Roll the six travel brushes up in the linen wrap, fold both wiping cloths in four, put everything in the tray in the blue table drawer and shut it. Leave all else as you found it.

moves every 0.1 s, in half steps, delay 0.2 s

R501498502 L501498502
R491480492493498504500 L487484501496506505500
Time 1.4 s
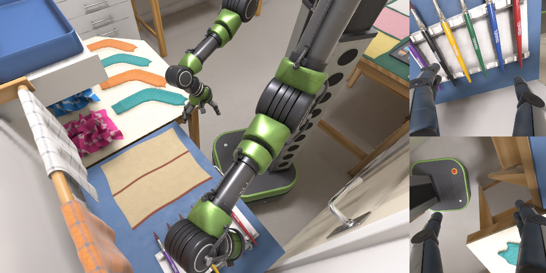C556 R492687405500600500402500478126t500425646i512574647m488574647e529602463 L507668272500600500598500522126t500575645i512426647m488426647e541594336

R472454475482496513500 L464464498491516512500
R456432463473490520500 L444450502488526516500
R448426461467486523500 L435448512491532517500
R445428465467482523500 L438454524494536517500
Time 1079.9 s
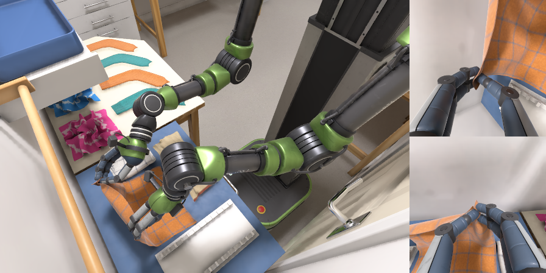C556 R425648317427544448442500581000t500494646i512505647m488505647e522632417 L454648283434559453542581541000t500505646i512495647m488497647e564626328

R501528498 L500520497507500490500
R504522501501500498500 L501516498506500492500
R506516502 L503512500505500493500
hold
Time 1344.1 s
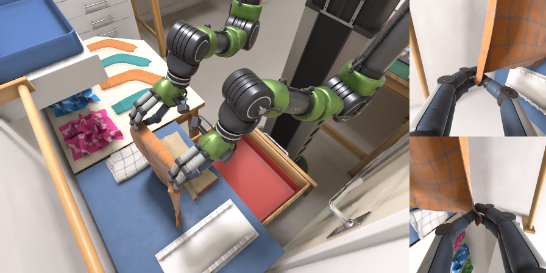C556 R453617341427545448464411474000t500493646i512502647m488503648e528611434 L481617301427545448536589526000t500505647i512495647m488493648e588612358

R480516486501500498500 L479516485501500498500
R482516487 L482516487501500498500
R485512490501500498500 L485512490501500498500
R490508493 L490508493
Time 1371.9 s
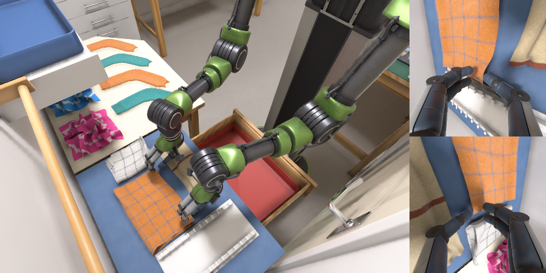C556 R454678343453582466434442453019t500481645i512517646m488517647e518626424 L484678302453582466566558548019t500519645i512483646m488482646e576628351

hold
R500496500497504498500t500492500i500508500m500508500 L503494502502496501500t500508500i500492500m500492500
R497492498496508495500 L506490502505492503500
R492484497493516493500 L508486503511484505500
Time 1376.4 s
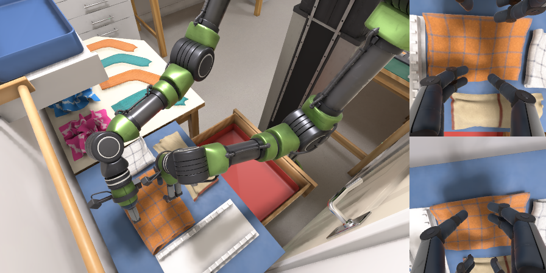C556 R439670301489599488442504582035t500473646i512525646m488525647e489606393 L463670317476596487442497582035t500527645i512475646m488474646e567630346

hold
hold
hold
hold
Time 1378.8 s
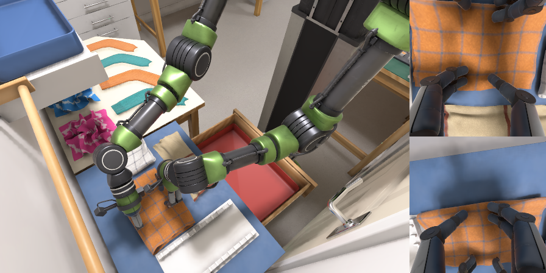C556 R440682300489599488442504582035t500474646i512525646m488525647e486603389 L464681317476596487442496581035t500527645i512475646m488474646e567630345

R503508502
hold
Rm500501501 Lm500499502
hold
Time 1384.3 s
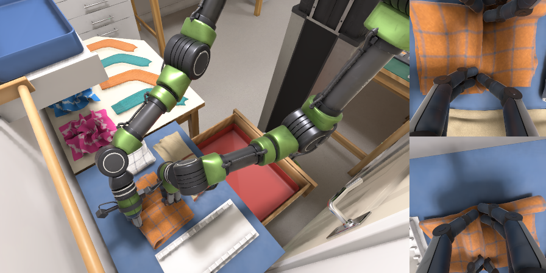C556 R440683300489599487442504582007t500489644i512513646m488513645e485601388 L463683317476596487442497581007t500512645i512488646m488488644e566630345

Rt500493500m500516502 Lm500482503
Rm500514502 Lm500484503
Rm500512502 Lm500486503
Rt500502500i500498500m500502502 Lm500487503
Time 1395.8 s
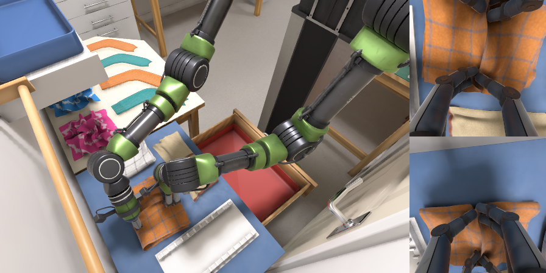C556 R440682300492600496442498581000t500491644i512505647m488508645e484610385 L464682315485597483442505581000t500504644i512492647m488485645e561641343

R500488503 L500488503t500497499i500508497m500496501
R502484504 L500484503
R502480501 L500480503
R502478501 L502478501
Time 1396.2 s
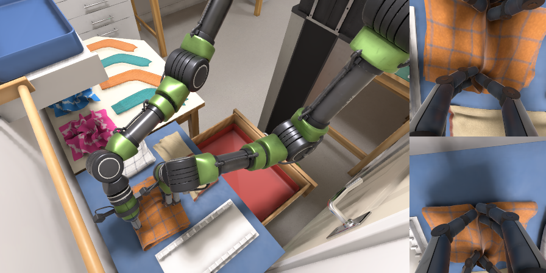C556 R440681299492600496442498581000t500491644i512505646m488508645e484611386 L464681315485597483442505581000t500504644i512492648m488484645e561641343

R503476502 L502476501
R502474504 L502476501
R502476504 L502478501
R500478503 L502480501
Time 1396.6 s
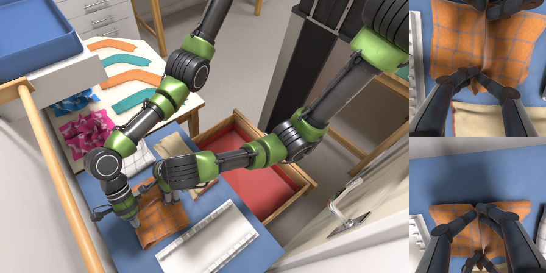C556 R440678299492600496442498581000t500491644i512505646m488508645e485611386 L464678315485597483442505581000t500504644i512492648m488481645e561640343

R502482501 L502482501
R502488501 L500486503
R502492501
hold
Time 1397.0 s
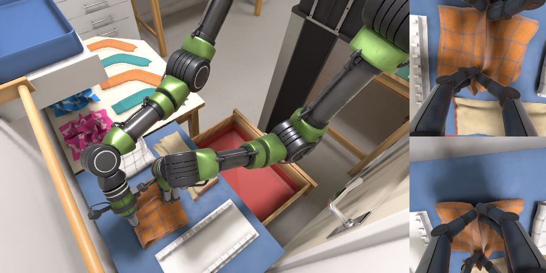C556 R440674299492600496442498581000t500491644i512505646m488508645e485612387 L464674315485597483442505581000t500504644i512493648m488481645e560640343

hold
hold
R502500501500500497500 L502502501501500498500
R500504503 L502504501
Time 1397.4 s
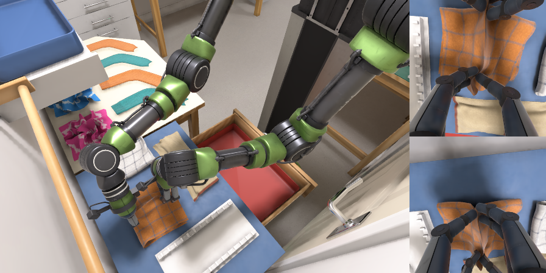C556 R440673299492600496442498581000t500491644i512505646m488508645e485612386 L464673315485597483442505581000t500504644i512492648m488481645e560640343

R500508503496500495500 L501508498502500497500
R502510504495500494500 L501512498502500497500
R500512503494500491500 L501514498503500495500
R500514503494500491500 L502516501505500496500
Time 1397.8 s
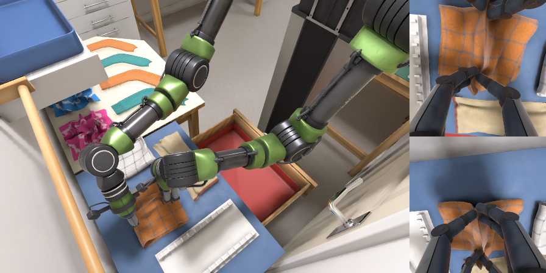C556 R440674299494600495442500581000t500491644i512505646m488508645e484611386 L464674315486598484442505581000t500504644i512493648m488481645e559640343

R499514504492500490500 L500518500505500496500
R499514504492500490500 L500520500506500495500
R500514503492500490500 L500520500506500495500
R500514503494500491500 L503518500507500493500
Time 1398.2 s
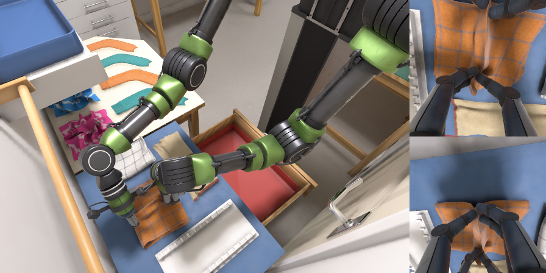C556 R440677300500600491442507581000t500491644i512505646m488508645e482611387 L464678315489599487442504581000t500504644i512493648m488481645e558639342

R500514503496500492500 L503518500507500493500
R500514503495500494500 L501516498507500493500
R500510503 L500514500
R500506503497500498500 L502510501504500498500
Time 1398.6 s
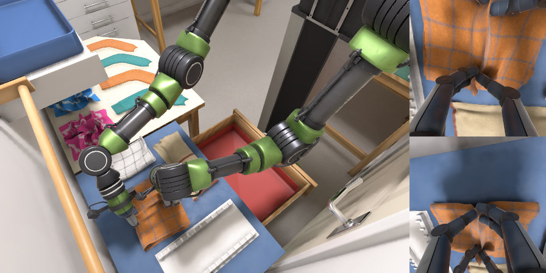C556 R440680299506599488442514581000t500491644i512505646m488508645e480608387 L464682315494600492442503582000t500504644i512492648m488481645e556638340

Lt500495498i500509497m500501500
R503500502 L502504501501500498500i500510496
Lt500493497i500511496m500503500
Lt500492496i500512495m500504499
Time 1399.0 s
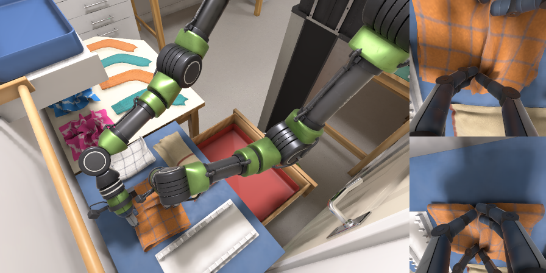C556 R440681300507599486443515580000t500491644i512505646m488508645e479607387 L464683314495600494442502582000t500504644i512492648m488481645e555638339

Lt500491496i500513495m500504499
Lt500489495i500514494m500505498
Lt500495497i500509495m500502499
Lt500510500i500495498m500495500
Lt500523502i500482499m500488502
Lt500526502i500479500m500487502
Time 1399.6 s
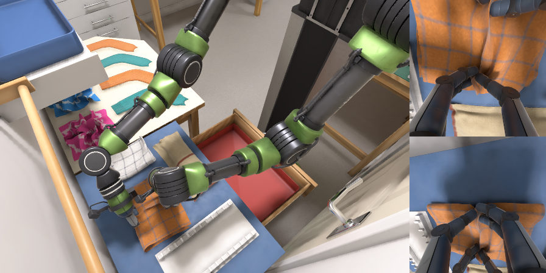C556 R440682300507599486443515580000t500491644i512505646m488508645e479608387 L464683314495600494442502582000t500504644i512492647m488484645e555638339

Lt500524501i500480500m500487502
Lt500519500i500490500m500490502
Lt500514500i500496500m500491501
Lt500510500m500493501
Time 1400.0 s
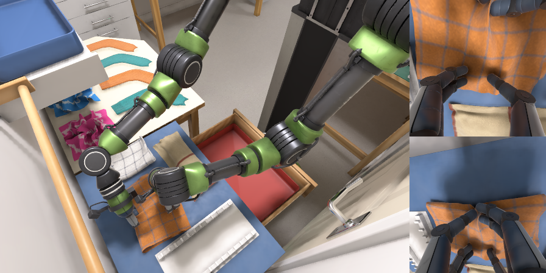C556 R440682299507599486443515580000t500491644i512505646m488508645e479608387 L464683314495600494442502582038t500528645i512472646m488473646e555638339

Lt500502500i500501500m500498501
Lt500493500i500505499m500504500
Lt500487498i500509498m500508499
Lt500487498i500509498m500509499
Lt500491498i500507499m500508499
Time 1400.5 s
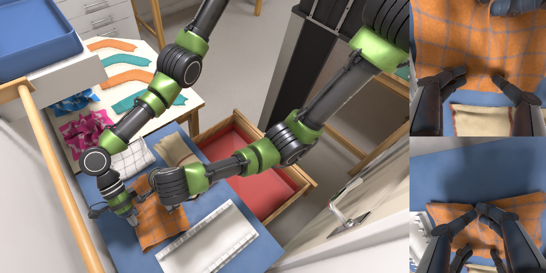C556 R440682299507599486443515580000t500491644i512505646m488508645e479608387 L464683314495600494442502582044t500533644i512471646m488473646e555638339

Lt500497500m500504500
Li500501501
Lt500502502m500500501
Li500499501m500499501
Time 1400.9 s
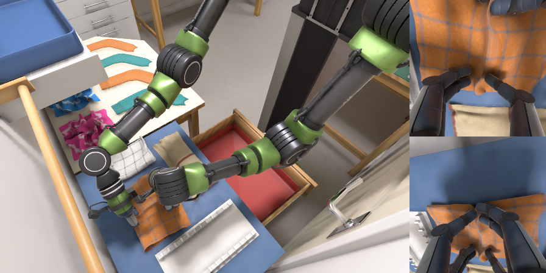C556 R440682299507599486443515580000t500491644i512505646m488508645e479608387 L464683314495600494442502582023t500521643i512481645m488481645e555638339

Lt500502502
Lt500502501
hold
hold
Lm500499501
hold
Lt500502501i500499501
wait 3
R502498501498498499500 L502500501
L502498501t500503501i500498500m500497501
R500498503498500496500 L500494500t500505501i500494500m500493501
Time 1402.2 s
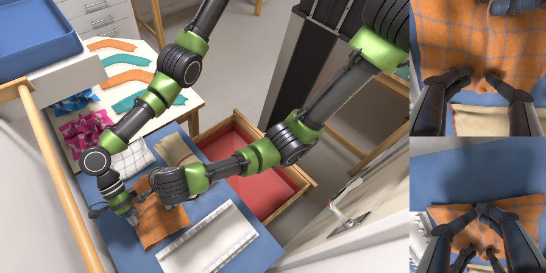C556 R440682299507599486443515580000t500491644i512505646m488508645e479608387 L464683314495600494442502582026t500523645i512479647m488481646e555638339

R502498504496500495500 L500488500t500506500i500493500m500491500
R502496504496500495500 L499484502t500506500m500492500
R502496504496500495500 L499484502t500503500
L499488502m500498500
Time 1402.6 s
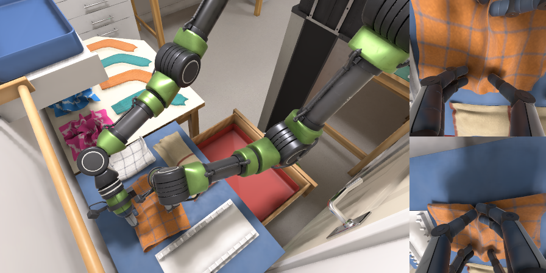C556 R440681299510598485442518580000t500491644i512505646m488508645e478606386 L464682314495600494442502582037t500528646i512474647m488474646e555637339

R502498504498500496500 L500490500i500499500
hold
L502496501
hold
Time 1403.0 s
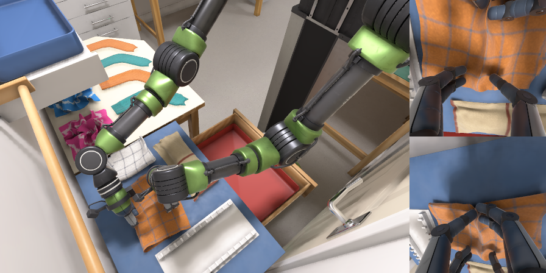C556 R440681299512598483443521580000t500491644i512505646m488508645e477606386 L463680314495600494442502582041t500530646i512472647m488472646e554637339

hold
hold
hold
R504496505
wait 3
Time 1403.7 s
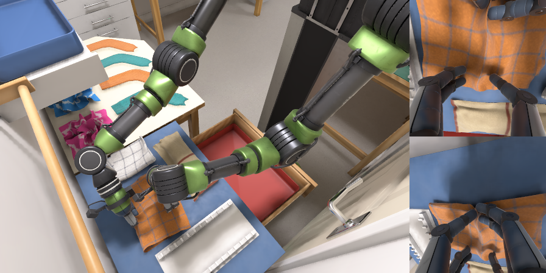C556 R440681299513598483443521579000t500491644i512505646m488508645e477605386 L463680314495600494442502582042t500530646i512472647m488472646e554637339

hold
L500500500
L497500500
L494502498
L493504500
L494508498
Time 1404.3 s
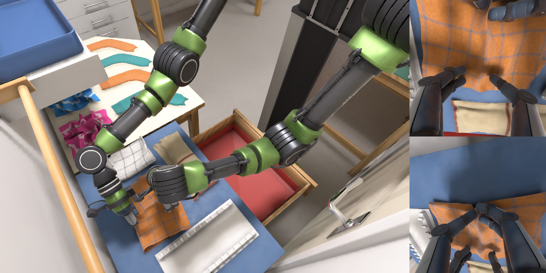C556 R440681300513598483443521579000t500491644i512505646m488508645e477606387 L463680314495600494442502582042t500530646i512472647m488472646e554637339

L497510500
L500512500
L502512501
L502510501
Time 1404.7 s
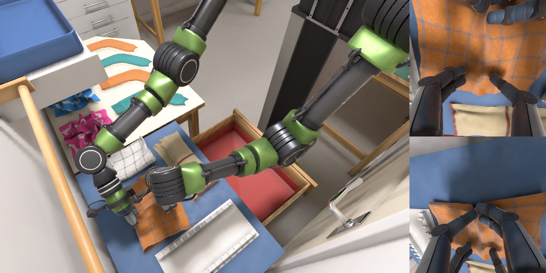C556 R440681300513598483443521579000t500491644i512505646m488508645e477606387 L462681314495600494442502582042t500530646i512472647m488472646e553637338

L502508501
R503498502
hold
hold
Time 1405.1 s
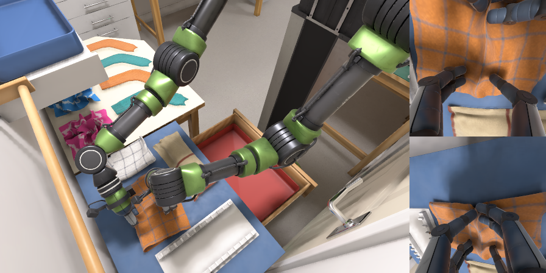C556 R440681300513598483443521579000t500491644i512505646m488508645e477606387 L462683314495600494442502582041t500529645i512472647m488471646e553637338

Lt500495500i500505500m500504500
hold
Li500505500m500504500
L503506502t500495500i500505500m500504500
